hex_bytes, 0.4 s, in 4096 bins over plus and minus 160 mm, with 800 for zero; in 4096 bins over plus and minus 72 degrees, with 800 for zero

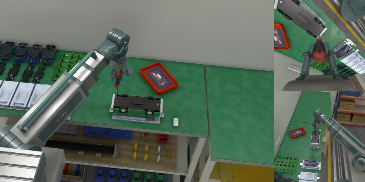R -28 1099 1058, 0 100 0, -80 0 -60, 28. Base. Camera 1337, 4 74 67, 100 -5 0

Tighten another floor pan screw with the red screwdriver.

8017FF8717FE8006A1C24800800800
